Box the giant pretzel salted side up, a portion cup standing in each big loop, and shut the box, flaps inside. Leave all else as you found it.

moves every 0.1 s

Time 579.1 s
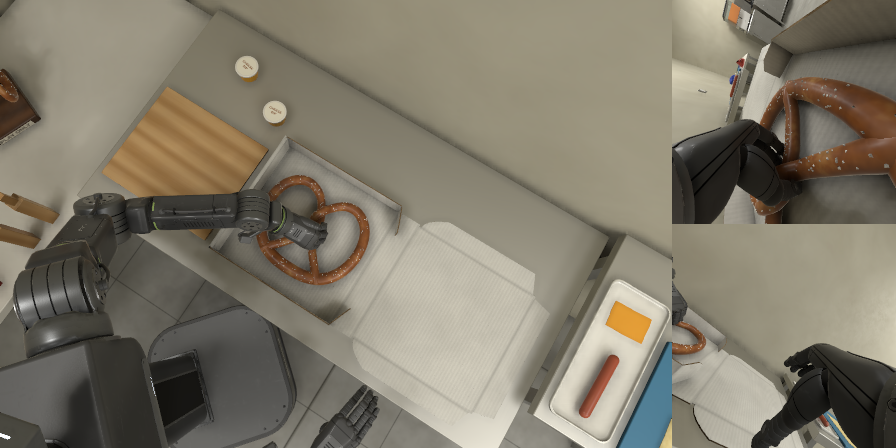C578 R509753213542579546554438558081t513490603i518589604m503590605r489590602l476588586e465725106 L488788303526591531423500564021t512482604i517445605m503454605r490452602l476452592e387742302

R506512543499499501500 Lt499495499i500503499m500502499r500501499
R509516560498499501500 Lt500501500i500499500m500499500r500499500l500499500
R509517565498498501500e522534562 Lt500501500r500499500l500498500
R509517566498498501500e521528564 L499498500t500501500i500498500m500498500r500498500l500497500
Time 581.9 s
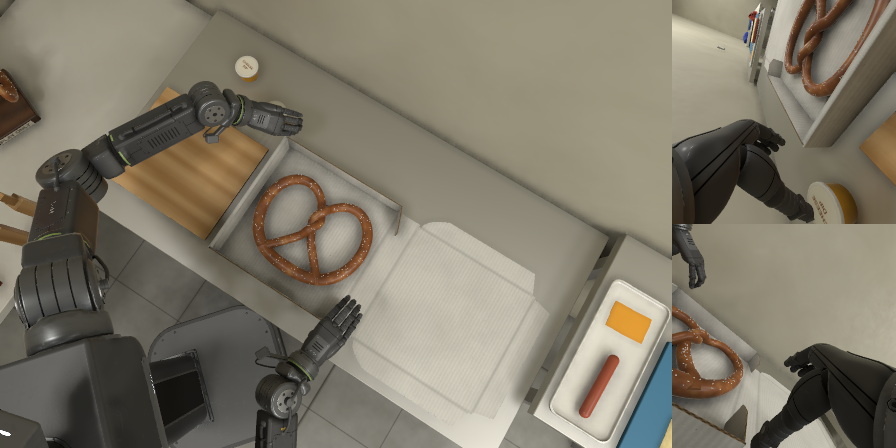C578 R502765252538581545553441561081t513489603i518589604m503590605r489590602l476588586e468748145 L469772368522586546409500542076t512505605i517417606m503417605r489416602l476417588e379726317

R492496433502500498500e487483434 L486518541502494499500
R494498452501500499500e489486453 L491516527
R497499474
hold
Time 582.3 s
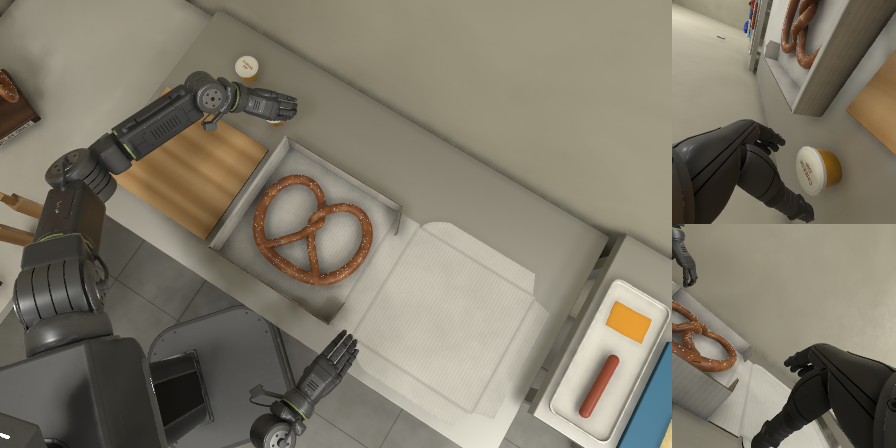C578 R500764238539580546552440561081t513489603i518589604m503590605r489590602l476588586e464744128 L466776377521585548408500539076t512505605i517417606m503417605r489416602l476417588e383727318

hold
L499500499501500500500
hold
hold
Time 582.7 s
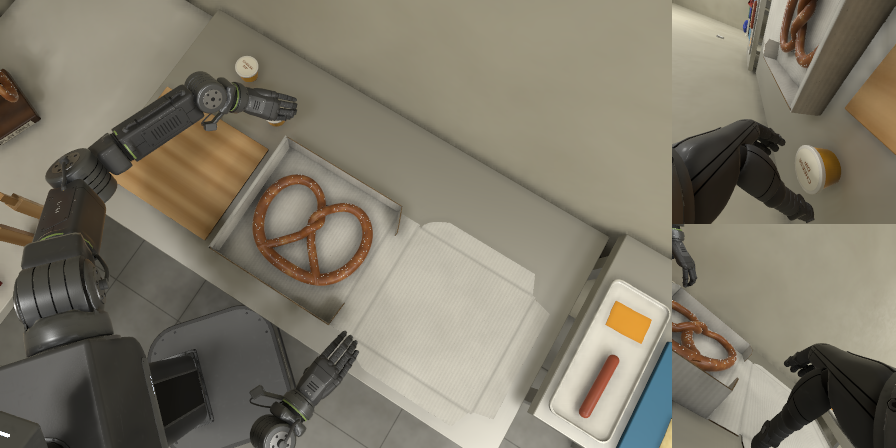C578 R500765237539580546552440561081t513489603i518589604m503590605r489590602l476588586e464744128 L466777377520585549408500539076t512505605i517417606m503417605r489416602l476417588e383727317

hold
L500512499
L499524499
L499530499
L499527499
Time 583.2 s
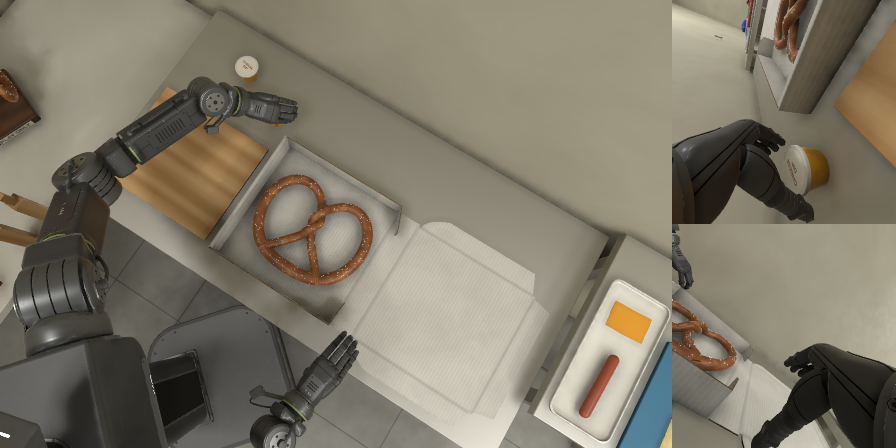C578 R500765237539580546552440561081t513489603i518589604m503590605r489590602l476588586e464744128 L466782377520585549408500539076t512505605i517417606m503417605r489416602l476417588e385730316

L499517498
L499508498
hold
hold
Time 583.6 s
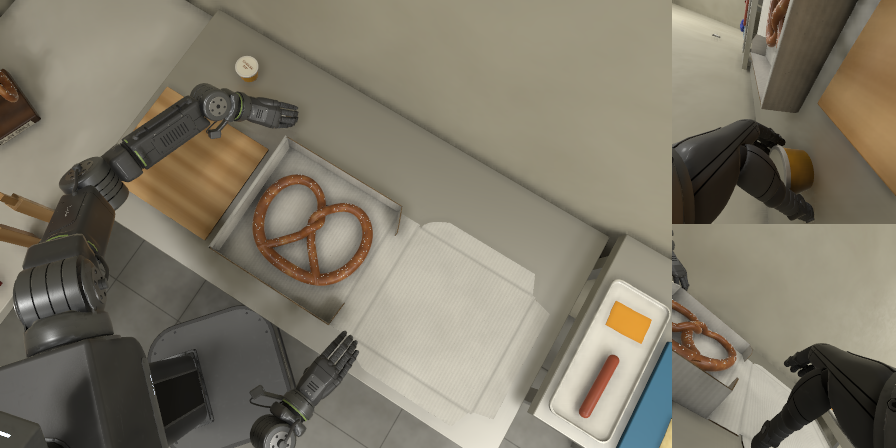C578 R500765237539580546552440561081t513489603i518589604m503590605r489590602l476588586e464744128 L466788377521585549408500539076t512505605i517417606m503417605r489416602l476417588e387732315

hold
Lt500497500i500501500m500502500r500504500l501502501
Lt500495500i500503500m500504500r500506500l501504502
Li500503500m500505500r500506500
Lt500496500i500503500m500505500r500506500l500504502
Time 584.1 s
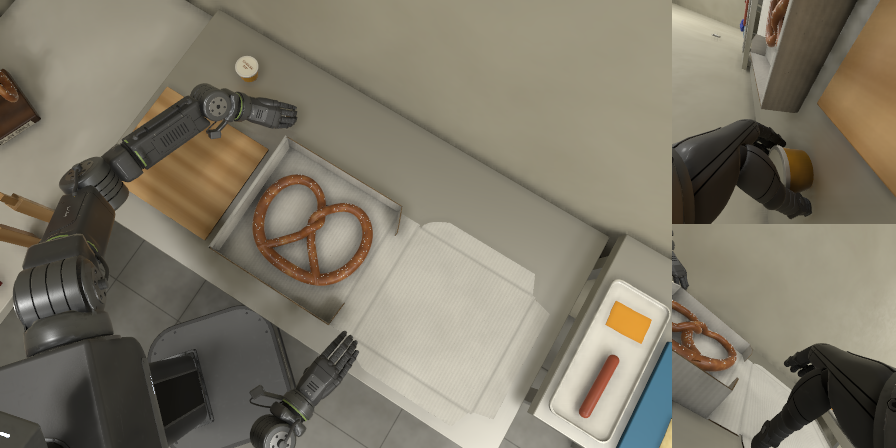C578 R500765237539580546552440561081t513489603i518589604m503590605r489590602l476588586e464744128 L466788377520585549408500539068t513501605i517419606m503420605r489421602l477420590e387732315

Lt500496500i500503500m500505500r500506500l500504502
Lt500496500m500505500r500506500l500504502
Lt500496500i501502500m500505500r500506500l500505501
Lt500496500i501502500m500505500r500505500l500505500
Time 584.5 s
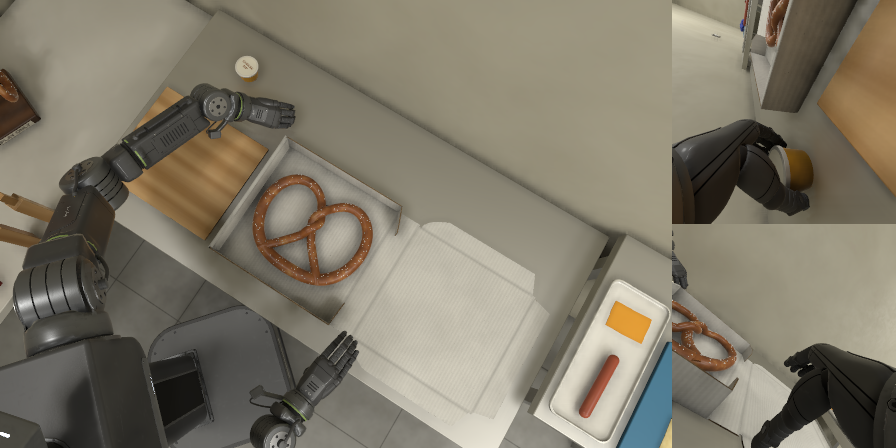C578 R500765237539580546552440561081t513489603i518589604m503590605r489590602l476588586e464744128 L466788377520585549408500539059t513496605i517423606m503427605r490429602l477426592e387732315

Lt500496500i500502500m500505500r500505500l500504500
Lt500496500i500503500m500505500r500505500l500504500
Lt500496500m500505500r500505500l500505500
Lt500496500i500502500m500505500r500505500
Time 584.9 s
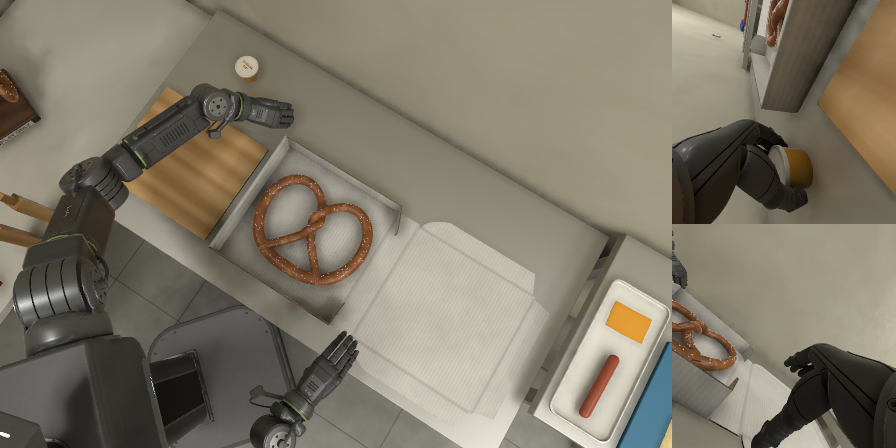C578 R500765237539580546552440561081t513489603i518589604m503590605r489590602l476588586e464744128 L466788377520585549408500539050t513492605i518426606m503433606r489435602l477433592e387732315

Lt500501500i500502500m500503500r500499500l500504500
Li500502500m500500499r500499500l500505500
Li500502500
Li500503500l500505500
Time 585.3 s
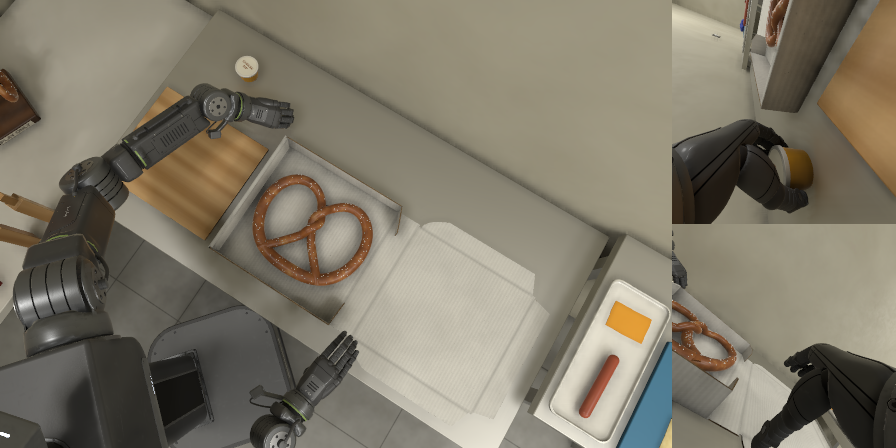C578 R500765237539580546552440561081t513489603i518589604m503590605r489590602l476588586e464744128 L466788377520585549408500539050t513494605i518428606m503433605r489434602l477438592e387732315

Ll500505500
Li500503500l500505500
Li500503500l500505500
Li500504500m500500501l500505500
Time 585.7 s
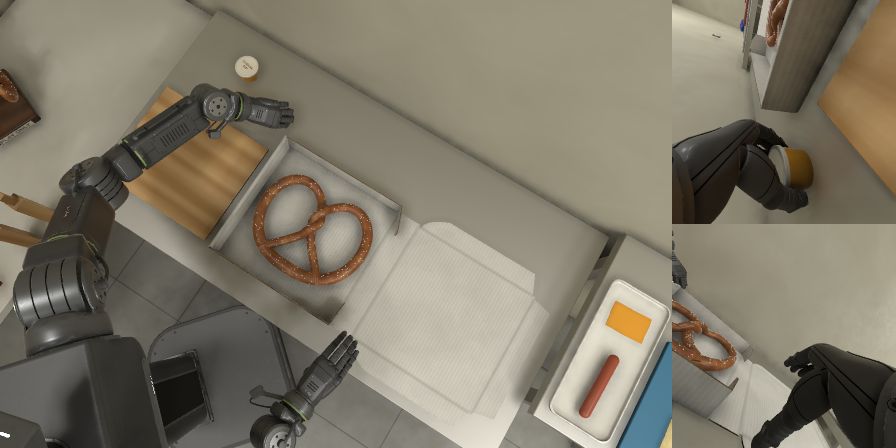C578 R500765237539580546552440561081t513489603i518589604m503590605r489590602l476588586e464744128 L466788377520585549408500539049t513494605i518432606m503433605r489434602l477444592e387732315

Li500505500l500505500
Li500506499l500505500
Lt500496500i500501500m500501500l500490500
Lt500490499i500502499m500502499r500501500
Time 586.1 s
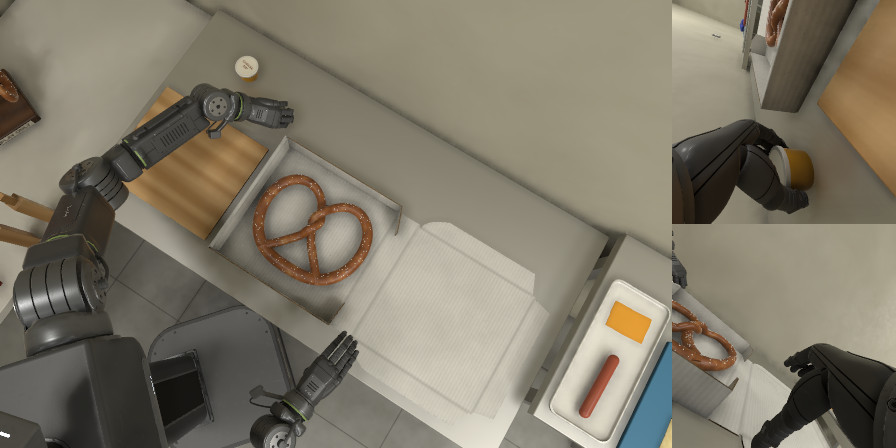C578 R500765237539580546552440561081t513489603i518589604m503590605r489590602l476588586e464744128 L466788377520585549408500539047t513493605i518434606m503433606r489434602l476443592e387732315

Lt501485499i500504499m500503499
Lt501488499i500507499
Lt501488499i499510499m500506499r500501500l500501500
Lt500488499
L500497499
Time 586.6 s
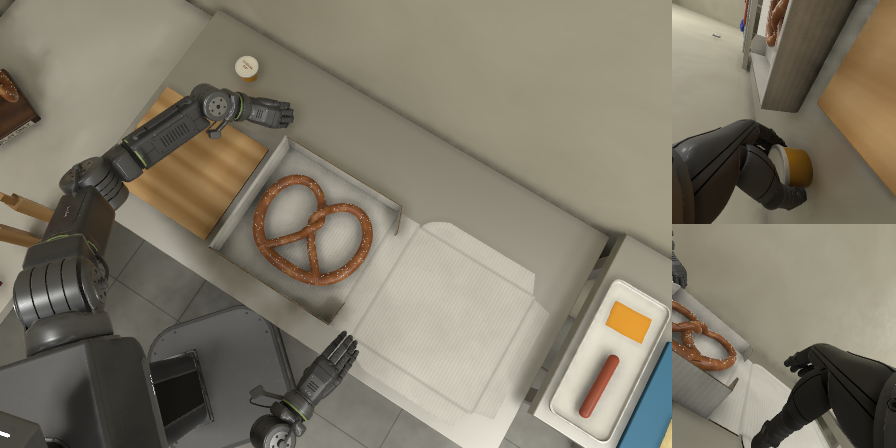C578 R500765237539580546552440561081t513489603i518589604m503590605r489590602l476588586e464744128 L466788377520585549408500539044t513490604i517434605m503435605r489435602l477439592e387732315

L500487499i500509499r500501500
L500475499
L500462497
L503455491500499500500
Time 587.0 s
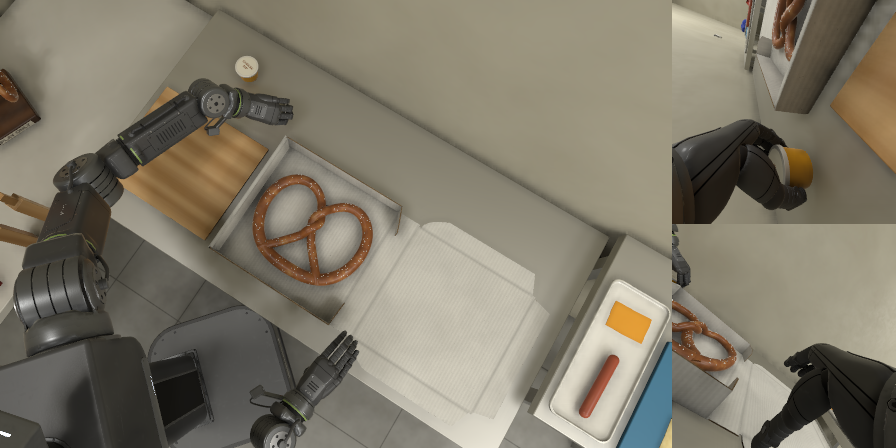C578 R500765238539580546552440561081t513489603i518589604m503590605r489590602l476588586e464744128 L466783377520585549408500539044t513491604i518434605m503435605r489436602l477439592e384729316

L511460476500498500500
L519471460500497500500
L526484446500496500500
L530492439500496499500e502519484
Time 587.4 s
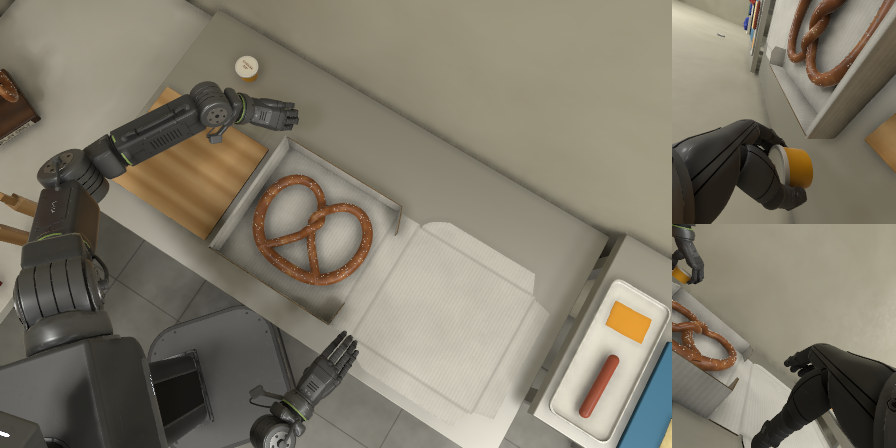C578 R500765237539580546552440561081t513489603i518589604m503590605r489590602l476588586e464744128 L471771366518585550407499536044t513491604i518434605m503435605r489436602l477439592e379727316

L531497437500495499500e509527478
L531498437500495499500e515530475
L531498437500495499500e520531473
L531498436500495499500e524531471
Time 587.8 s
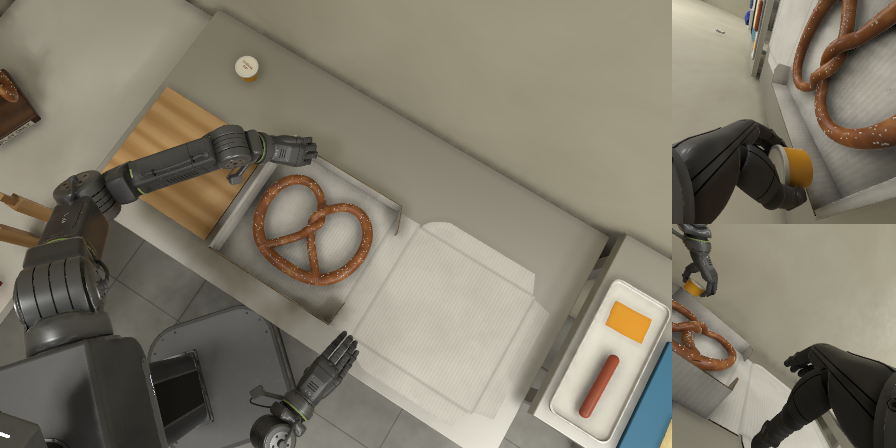C578 R500765237539580546552440561081t513489603i518589604m503590605r489590602l476588586e464743128 L481770345516585551405499530044t513491604i518435605m503435605r489436602l477439592e383736308

L532498436499496499500e528531469
L531498436499496500500
L531498436500496500500
L531499437500496500500
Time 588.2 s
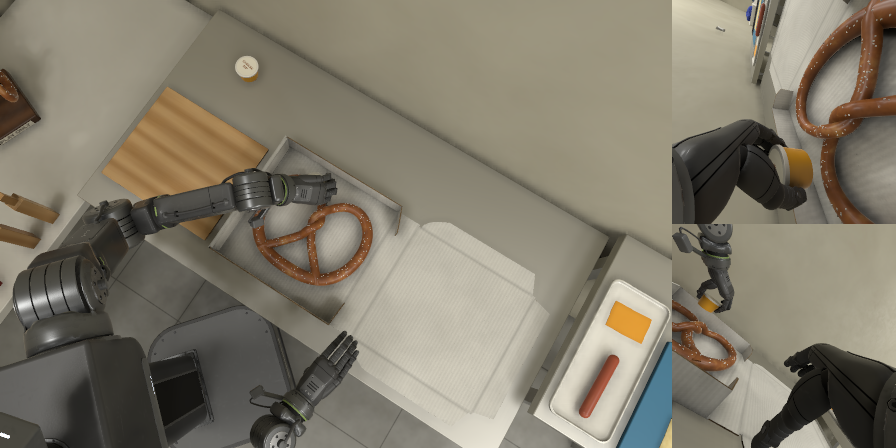C578 R500765237539580546552440561081t513489603i518589604m503590605r489590602l476588586e464744128 L492770324513585551403500525043t513491604i518435605m503435605r489436602l477439592e393746297

L529503442500496499500
L526509448500496499500
L522514453500497499500
L519516459500497500500
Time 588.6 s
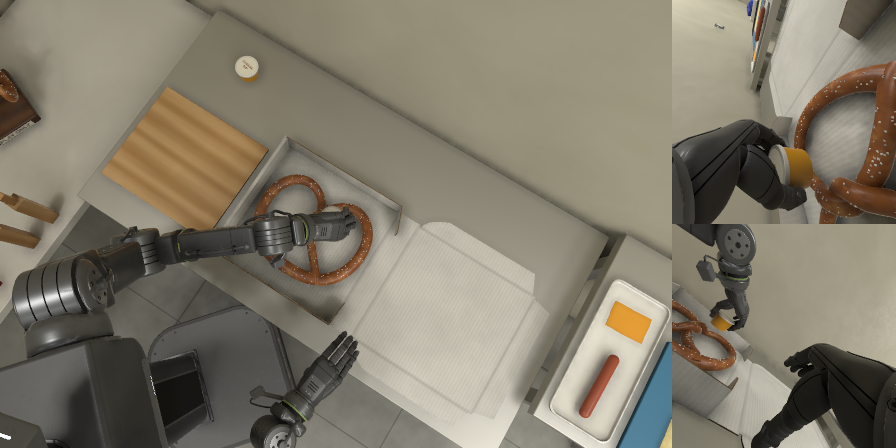C578 R500765237539580546552440561081t513489603i518589604m503590605r489590602l476588586e464744128 L501773306511585552402500520043t513491604i518435605m503435605r489436602l477439592e402753285

L513512471
hold
hold
hold
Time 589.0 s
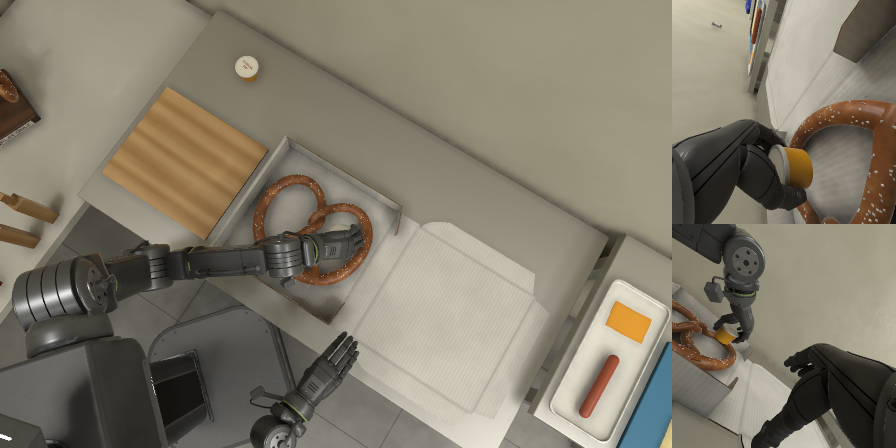C578 R500765237539580546552440561081t513489603i518589604m503590605r489590602l476588586e464744128 L505776298510585552402500519043t513491604i518435605m503435605r489436602l477439592e406754280

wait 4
L499500500
hold
hold
hold
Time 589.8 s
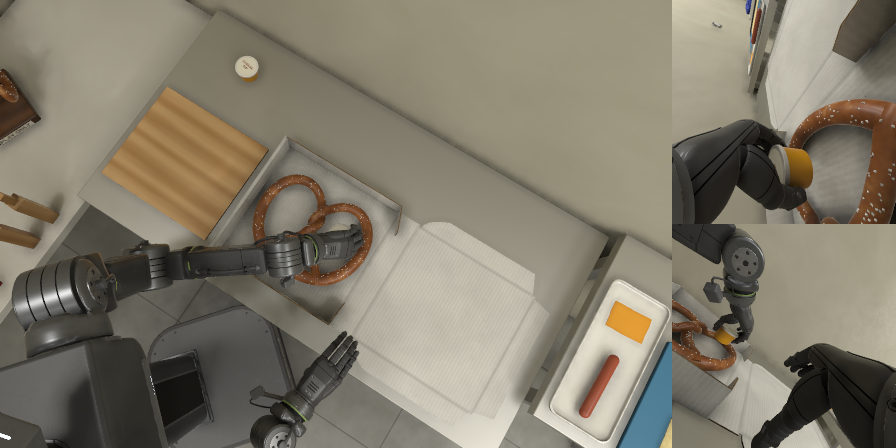C578 R500765237539580546552440561081t513489603i518589604m503590605r489590602l476588586e464744128 L505776298510585552402500519043t513491604i518435605m503435605r489436602l477439592e406754280

L498513501
L497525501
L497529501
L498525500
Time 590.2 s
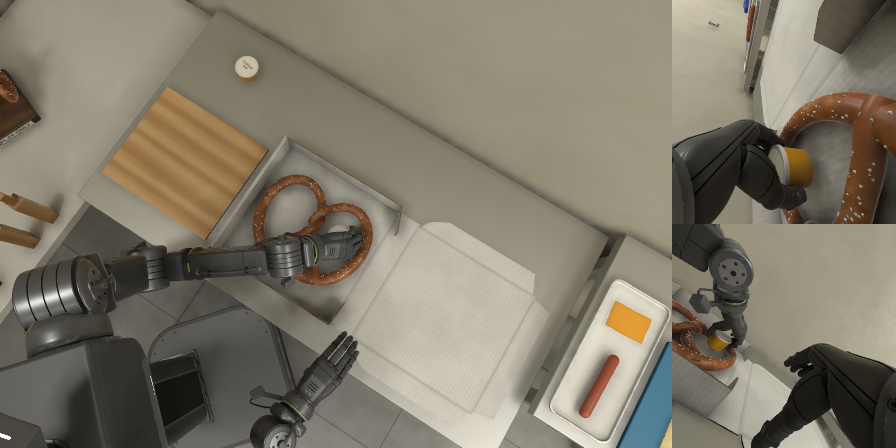C578 R500765237539580546552440561081t513489603i518589604m503590605r489590602l476588586e464744128 L504784299510585552402500519043t513491604i518435605m503435605r489436602l477439592e404754279

L499516499
hold
hold
hold
hold
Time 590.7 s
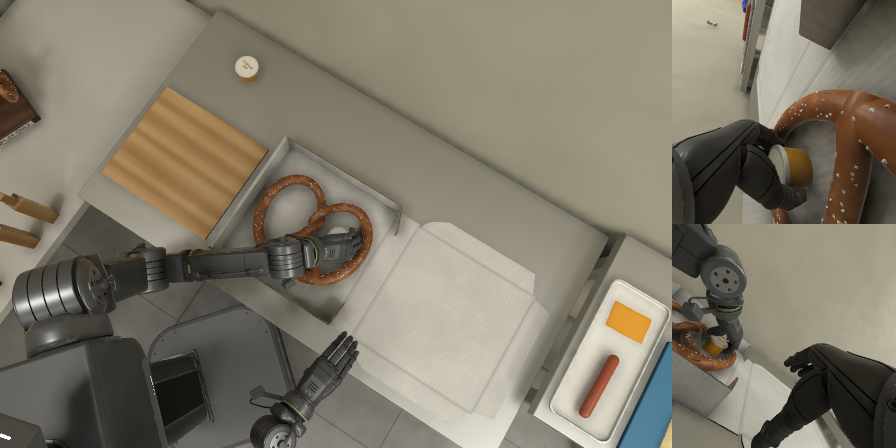C578 R500765237539580546552440561081t513489603i518589604m503590605r489590602l476588586e464744128 L504787299510585552402500519043t513491604i518435605m503435605r489436602l477439592e404755278

L499499500t500494500i500504500m500502500
Lt500499500i500501500m500501500
Lt500501500i500499500m500499500r500499500l500499500
Lt500501500i500498500m500498500r500498500l500498500
Lt500502500i500498500m500497500r500497500l500497500
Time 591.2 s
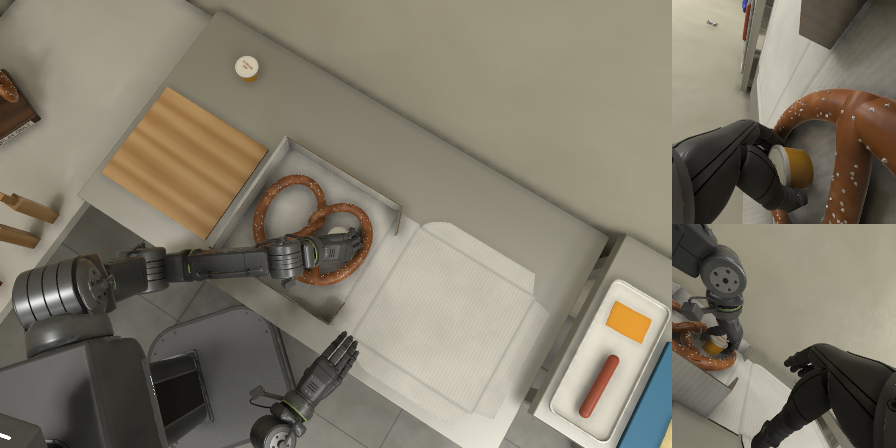C578 R500765237539580546552440561081t513489603i518589604m503590605r489590602l476588586e464744128 L504787299510585552402500519047t513493604i518433606m503433605r489435602l476438592e404755278

Lt500502500i500497500m500497500r500496500l500496500
Lt500507500i500491500m500491500r500489500l500488500
Lt500508500i500490500m500489500r500488500l500484498
Lt500505500r500491500
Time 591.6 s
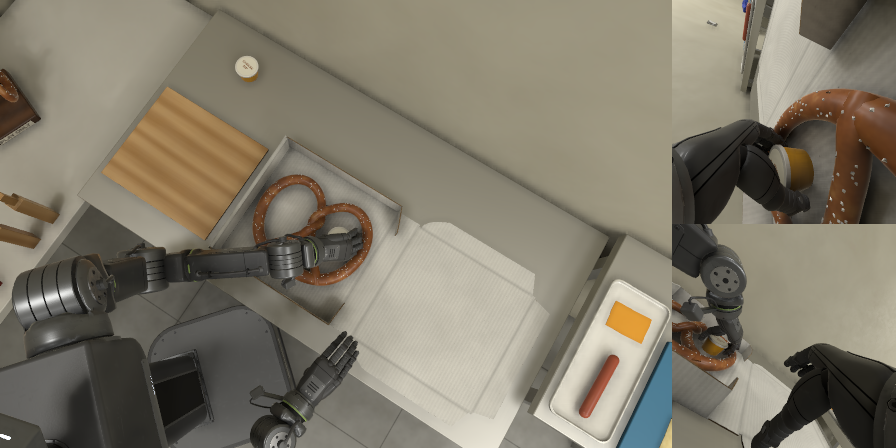C578 R500765237539580546552440561081t513489603i518589604m503590605r489590602l476588586e464744128 L504787299510585552402500519062t513499605i518424606m503425606r489425602l476425592e404755278

hold
Lm501499500
L499499500
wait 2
L498491501
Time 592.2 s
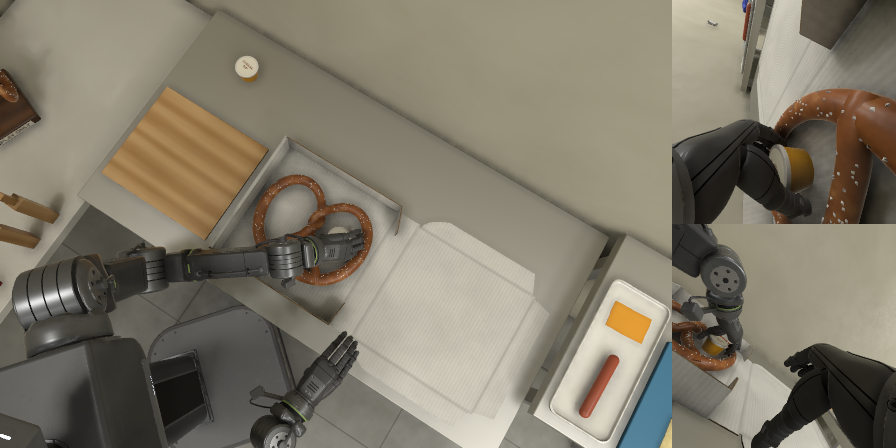C578 R500765237539580546552440561081t513489603i518589604m503590605r489590602l476588586e464744128 L504787299510585552402500519067t513501605i518421606m504421605r489421602l476420590e404755278

L497476504500499500500
L492466513500498500500
L485464528500497500500
L477469542500496500500e487493522
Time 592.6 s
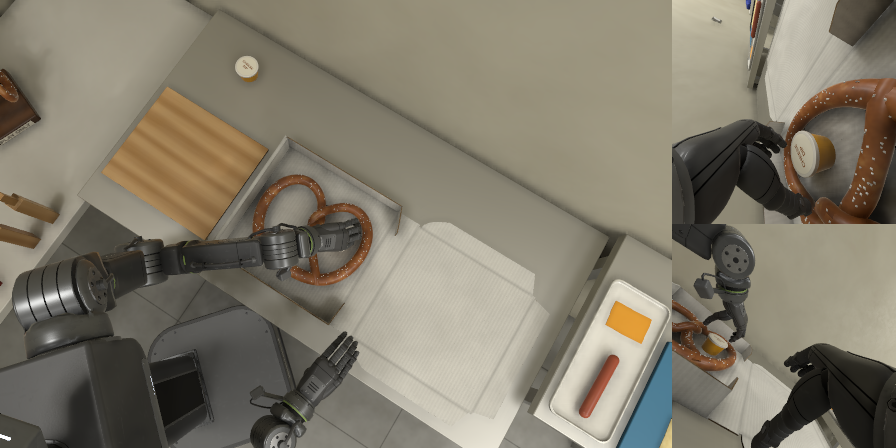C578 R500765237539580546552440561081t513489603i518589604m503590605r489590602l476588586e464744128 L501776305509585552401500516067t513501605i518421606m504421605r489421602l476420590e403754282

L472475551500495500500e483491525
L470482556500494500500
L469489558501493500500
L468494560501493500500
